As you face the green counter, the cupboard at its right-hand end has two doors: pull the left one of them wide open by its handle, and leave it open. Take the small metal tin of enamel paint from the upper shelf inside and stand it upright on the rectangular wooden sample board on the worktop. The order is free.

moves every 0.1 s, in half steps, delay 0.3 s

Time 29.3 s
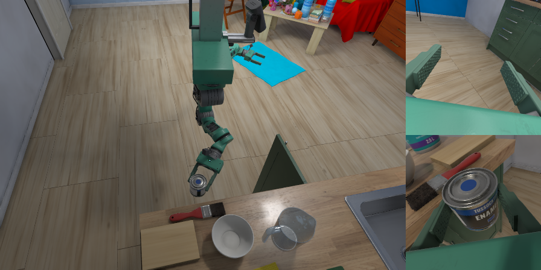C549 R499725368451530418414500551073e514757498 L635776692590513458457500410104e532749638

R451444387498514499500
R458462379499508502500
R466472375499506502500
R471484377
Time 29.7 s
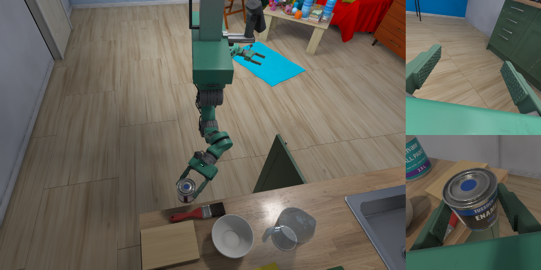C549 R488712351441531425422500562073e518752472 L635776692590513458457500410104e532749638

R475490380497502501500
R478502389497502501500
R480512401
R484526421500500500500
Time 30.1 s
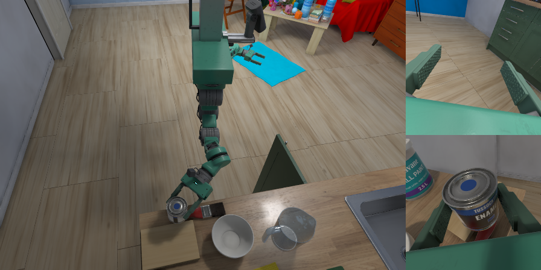C549 R481708329438530428424500565073e518744451 L635776692590513458457500410104e532749638

R489540439500500500500
R494548460
R497552476
R499542489
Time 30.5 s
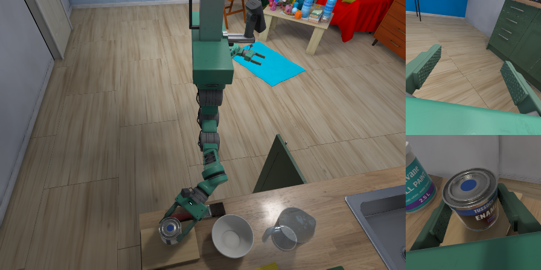C549 R478711314437530428425500566073e517740440 L635776691590513458457500410104e532749638

R501532496
R501520498
hold
hold
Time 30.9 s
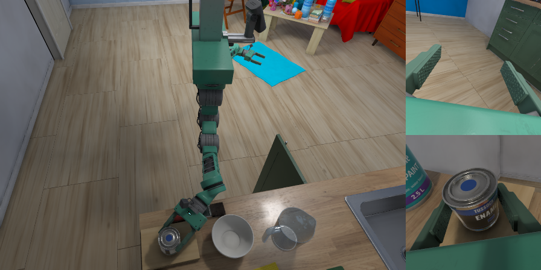C549 R477720311437530428425500566073e517743441 L635776692590513458458500409104e532749638

hold
hold
R500500500
hold
hold
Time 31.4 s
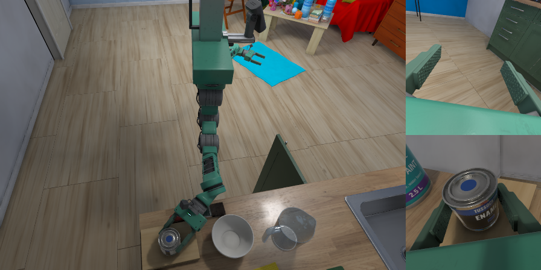C549 R477720311437530428425500566073e517743441 L635776691590513458458500409104e532749638

hold
hold
hold
hold
hold
R500500500500500500515
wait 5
R500500500500500500516
R506498506
